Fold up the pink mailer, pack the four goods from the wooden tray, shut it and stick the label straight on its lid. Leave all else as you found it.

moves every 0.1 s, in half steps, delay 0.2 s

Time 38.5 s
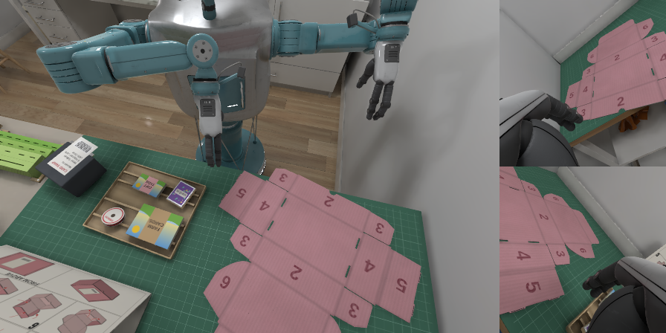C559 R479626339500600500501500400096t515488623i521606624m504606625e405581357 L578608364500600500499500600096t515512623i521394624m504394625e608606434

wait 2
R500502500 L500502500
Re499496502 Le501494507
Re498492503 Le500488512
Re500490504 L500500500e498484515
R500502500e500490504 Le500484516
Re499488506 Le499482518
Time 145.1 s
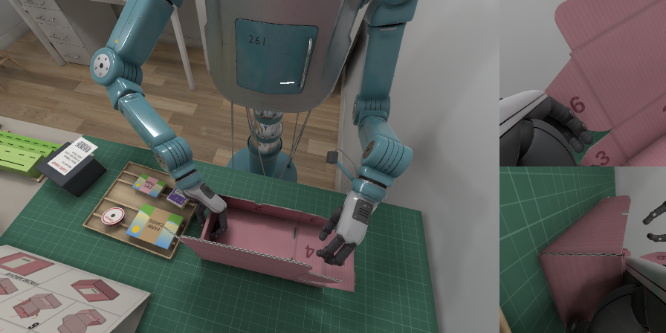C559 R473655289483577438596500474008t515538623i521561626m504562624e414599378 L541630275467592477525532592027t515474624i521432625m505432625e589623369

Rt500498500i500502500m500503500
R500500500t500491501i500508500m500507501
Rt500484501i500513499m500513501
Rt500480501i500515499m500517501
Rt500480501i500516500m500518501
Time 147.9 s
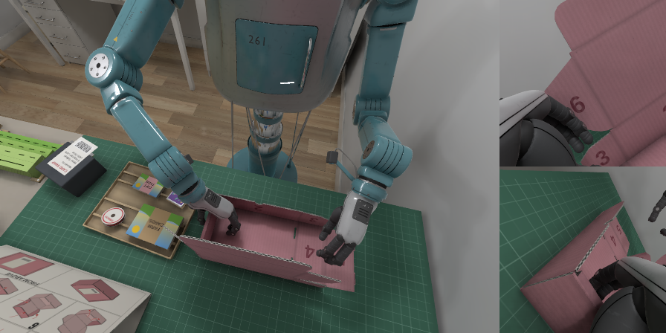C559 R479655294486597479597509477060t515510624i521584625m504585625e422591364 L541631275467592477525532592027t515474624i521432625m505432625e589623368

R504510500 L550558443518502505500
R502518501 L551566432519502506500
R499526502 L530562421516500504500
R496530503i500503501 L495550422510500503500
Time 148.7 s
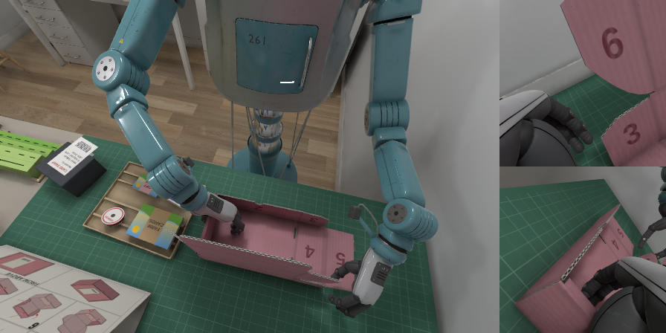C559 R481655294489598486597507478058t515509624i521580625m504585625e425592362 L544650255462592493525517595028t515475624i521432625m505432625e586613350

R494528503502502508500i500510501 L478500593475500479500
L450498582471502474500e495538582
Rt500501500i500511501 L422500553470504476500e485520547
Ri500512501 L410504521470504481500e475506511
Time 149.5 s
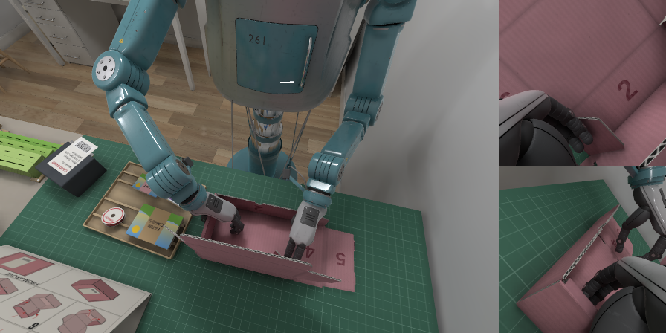C559 R481655294490599487597507478059t515509624i521581625m504585625e425592362 L522650274484590459531544584027t515475624i521433625m504433625e583624369

Ri501515500 L500500496500500500500e501500498
Ri501515500 L508498498503500499500e513498493
Ri501516499 L528486507511500497500m499498500e539490487
Ri501516499 L540480511515500497500m499498500e549488486
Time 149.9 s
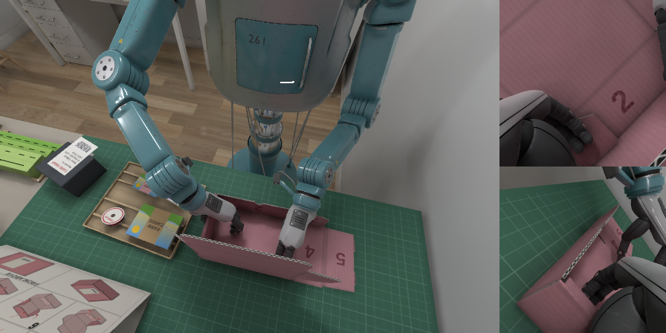C559 R480655294490599486597507478059t515509624i521581626m504585625e425592362 L520650272483589457531546583028t515475624i521432625m504433625e583624368

Ri501516499 L528486507e533492491
Ri501517499
Lm501501500
Ri501518499
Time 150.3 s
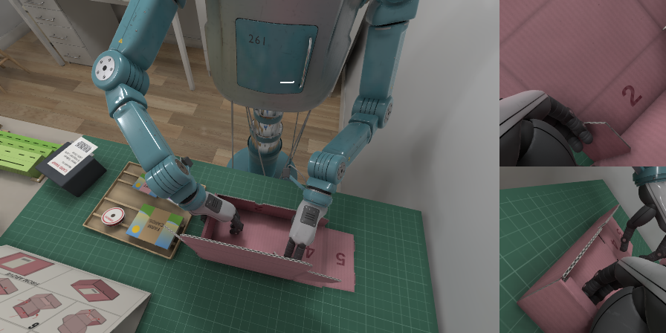C559 R480655294490599487597507478059t515509624i521582626m504585625e425592362 L525647275484591462532541586029t515475624i521432625m504431625e590622366

hold
Ri501518499
Ri501519498 L500504496
L501506494
Ri501519498
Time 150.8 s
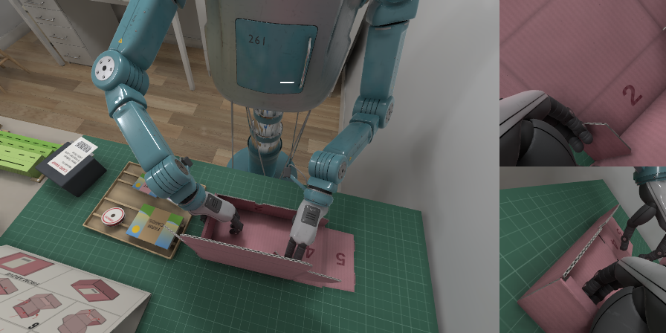C559 R480655294490599487597507478059t515509624i521583625m504585625e425592362 L525647275484591462532541586028t515475624i521432625m505432625e590622366

Ri501519499
hold
Ri501519499 Li501500500
L522496494508500502500
Ri501520498 L557484493517498510500
L580470501526492510500
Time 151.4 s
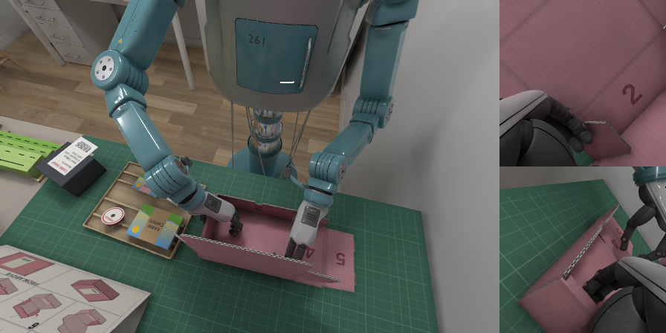C559 R480655294490599487597507478060t515509624i521583625m504585625e424592362 L526647274484592463532540586028t515475624i521432625m505432625e592621366

L584462515531484501500i499500500
L581456527532478492500
L582454537532476488500
L574478553527480488500
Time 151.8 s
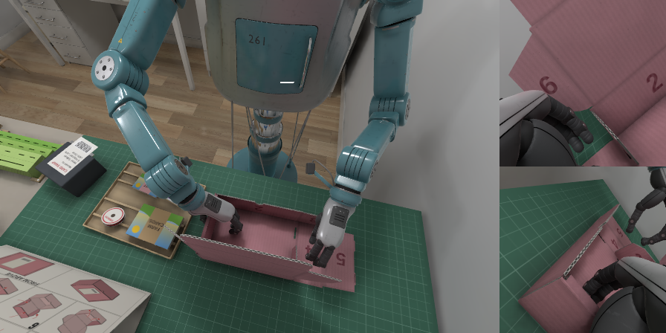C559 R480655294490599487597507478060t515509624i521584625m504585625e424592362 L544639278485597482521521595028t515475624i521432625m505432625e603617363

L555518570518486492500
Ri500520498 L509546562509492496500
L456552537
L433538492489504499500
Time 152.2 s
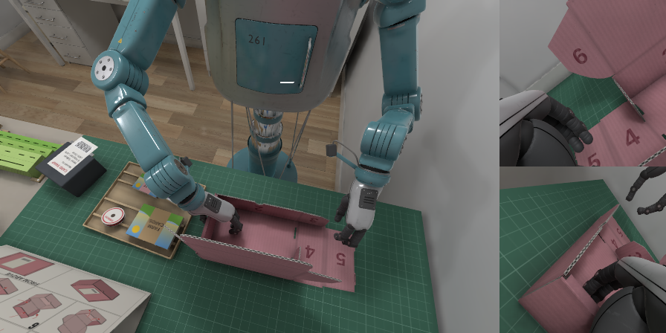C559 R480655294490599487597507478060t515509624i521584625m504585625e424592362 L555639291492599493512508599028t515475624i521432625m505432625e609618370

L441518449470510497500e469508490
Ri501520498 L444504437459518500500
L429500451456526501500
L422502475476532498500t502498500
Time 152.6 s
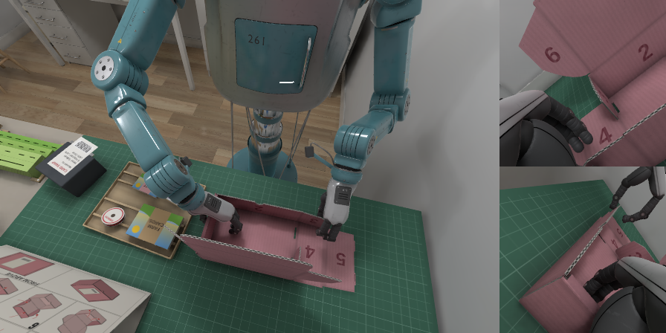C559 R480655294490599486597507478060t515509624i520585626m504585625e424592362 L542644285492597476518525595029t514476624i521432625m505432625e602620369

Ri502512498 L428502494507538492500
Ri503506499 L442504505528540486500
Ri503503499 L453508510538538482500t504499500
Ri503500500 L461506521539534480500
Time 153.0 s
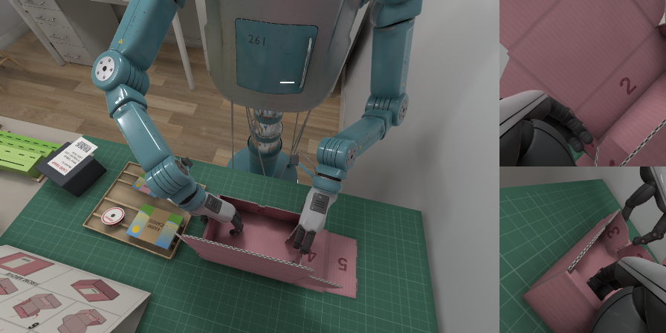C559 R480655294490599486597507477066t515510624i520596625m504585625e424592362 L528644282490596474540528587027t513474624i521432625m505432625e598617360

R500528504i503498500 L463504537533532482500
Ri503496501 L473504533521522487500t502501500
Ri503494501 L487502516508510493500
Ri503493502
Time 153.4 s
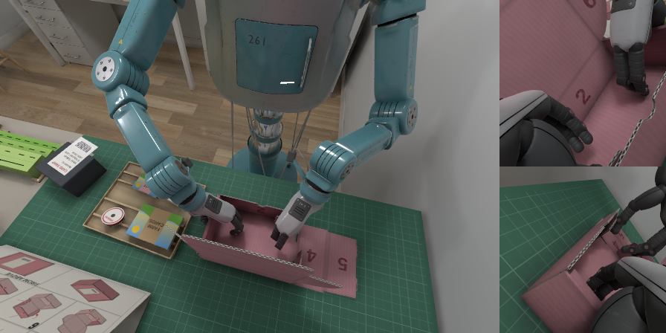C559 R481656294491599486597506477065t515510624i520595624m504585625e425592362 L520646289500600500563500578026t515473624i521432625m505432625e592611349

Ri503492502 Lt502503501
Ri503491502 L511502488494490506500t502504501
Ri503490501 L530500471484480512500
Ri503489501 L542496466473470519500t500503500
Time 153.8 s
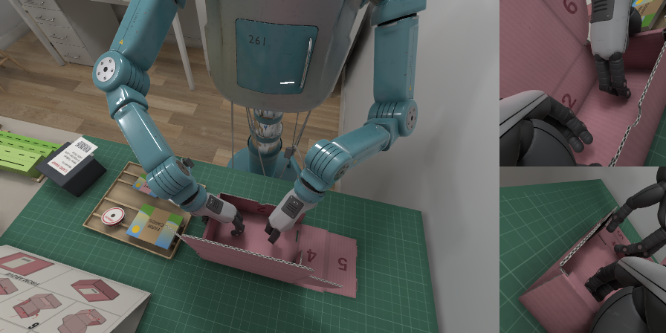C559 R481655293491599486597506477064t515510624i521592625m504585625e425592362 L520645290501600501563499577027t516474624i521432625m505432625e593611349

Ri502487501 L539490476465466522500
Ri502487501 L540486486461464520500t499502500
Ri502486501 L548484488463462516500
Rt500502500i501494501 L564482481473468512500
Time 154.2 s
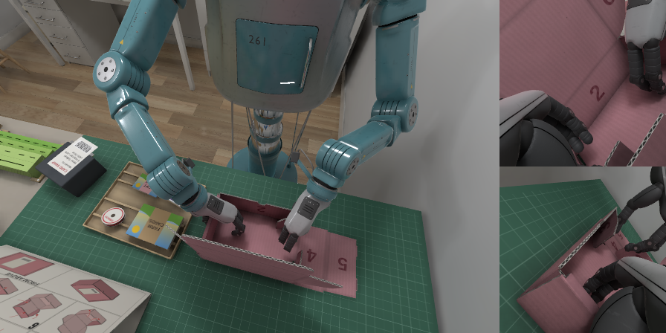C559 R482655293491599486597506477063t515510624i521590625m504585625e425592362 L528643284489597477542526587029t516476624i521432625m505432625e599617361

Rt500506500i500494500m500498500 L578480468485478506500t499501500i500499500m500499500
Rt501511499i500491500m500496499 L589486456503488499500t499505500i500493500m500493500e552472485
Rt501511499i501489500m500496499 L593498449520496493500t499510500i500488500m500488500
Rt500494500i502492500m500502500 L597508444534500489500t500515500i500484500m500484500
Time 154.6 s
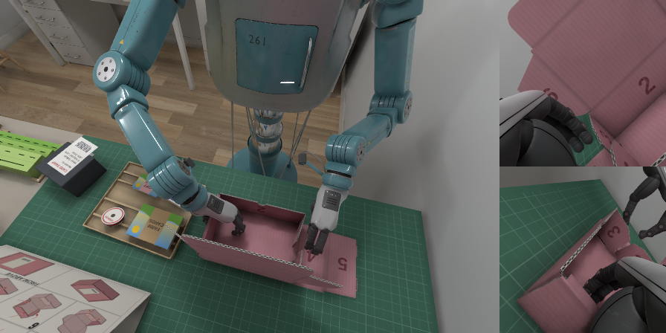C559 R482655294491599486597506477059t515513624i520591625m504584625e425592362 L541639279489592463526538589031t516477625i521431625m505431625e606617367

Rt500492501i502490501m500503501 L597514444541500488500t500513500i500486500m500487500
Rt500491500i502489501 L595520450541500488500i500492500
Rt500497500i502488501 L584530455538500489500
Ri503487501 L557544468527500492500
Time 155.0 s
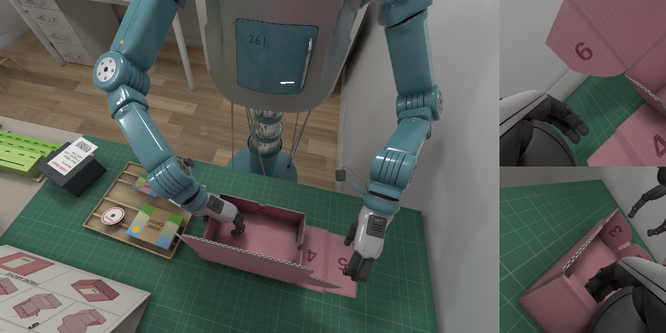C559 R482655294491599486597506477064t515509625i520591624m504584625e425592362 L565642267497599490527510596065t515493625i521413626m504413625e614605354

Rt500502500i503486501 L525558484514500496500t500501500m500499500
Ri503485501 L502550497
Ri502484501 L496524500
Ri502483500 L498506499
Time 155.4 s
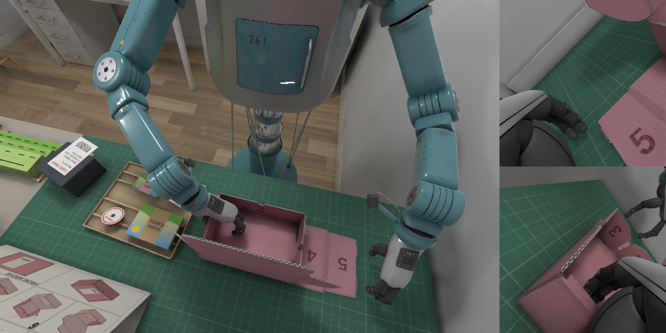C559 R482655293491599486597506477063t515509624i520590625m504584625e425592362 L573651264501600504527496596067t515495625i521412626m504412625e612603350

Ri502483500
Ri502482500
Ri502481500
hold
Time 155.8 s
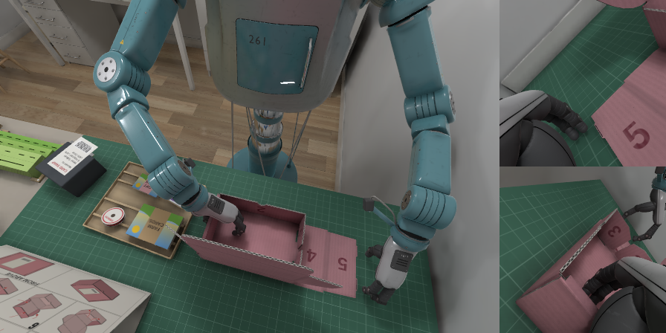C559 R482655293491599486597506477062t515509624i521588625m504584625e425592362 L573653264501600503527497596068t515495625i521412626m504412625e611603350

Ri501483499 L497500501
hold
Ri501487499
Ri501489499
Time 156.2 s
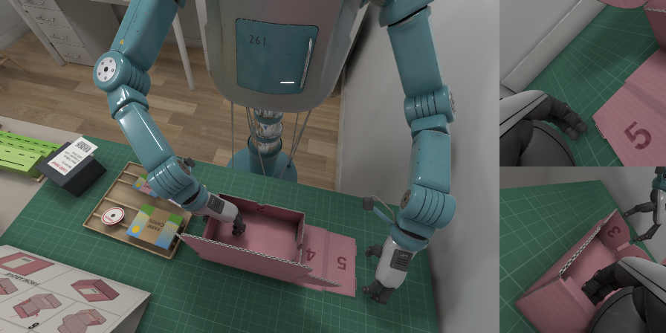C559 R482655294491599486597506477058t515509624i522580625m504584625e425592362 L573653264501600503527497596068t515495625i521412626m504412625e612603350

Ri500491499
Ri500492500 L496502495
Ri500493500 L493510487500504500500
Rt500501500 L493520480500506500500
Ri500494500 L493522484
Ri500495500 L493518492
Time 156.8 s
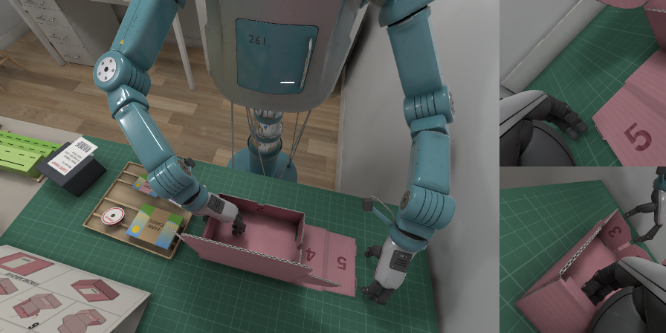C559 R482655294491599486597506478058t515509624i522580625m504584625e425592362 L572654262501600503529497596068t515495625i521412626m504412625e609603349

Ri500496501 L492510498
Ri500496501 L488504500
Ri501497501 L486504501
Rt500501501 L487502502503500504500
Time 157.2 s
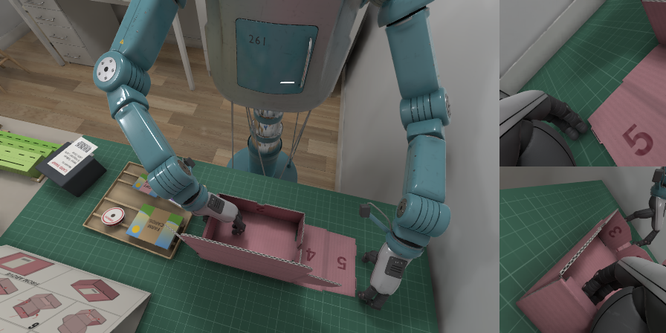C559 R482655294491599486597506478058t515509624i521581625m504584625e425592362 L571656261501600503530497595068t515495625i521412626m504412625e608604348

Ri501498501 L492496502503498520500i501499500
Ri500499500 L496490503502498538500
Rt500501500 L496486503498498549500
Ri501500500 L494486503493498553500
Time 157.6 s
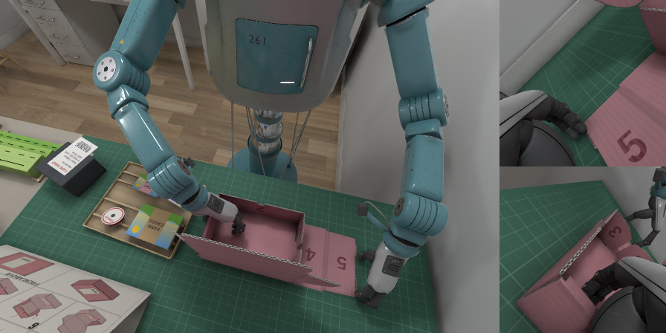C559 R482655294491599486597506478058t515509625i521581626m504584625e425592362 L569656262492600503528499596068t515495625i519411625m504412625e609604350

Ri501501501 L488490505490492551500i503501500
L484496505488482546500
Ri500502501 L480500507490470538500i504502500
L475496509498466533500t501498500i503504500m500503500
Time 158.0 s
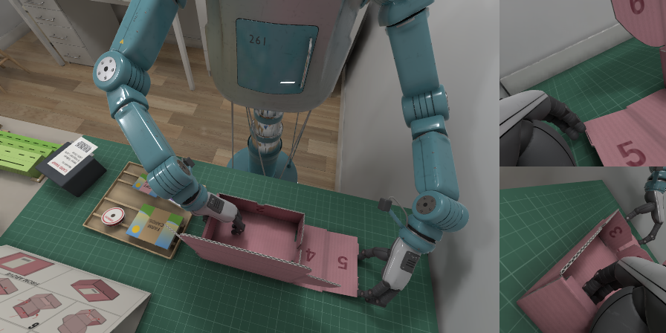C559 R481655294490599486597506478058t515510625i521581625m504584625e425592362 L568653262457590496520514597069t515495625i519411625m504412625e613609358

Rt500500499i501503501 L470482508514480524500t503494500i501505500
Ri501503501 L468468508528500516500t504479499i499514500m500508500
Ri501503501 L464456512528522507500t504467494i498522497m500512498
L455452523523536499500t501504500i499497500m499500500
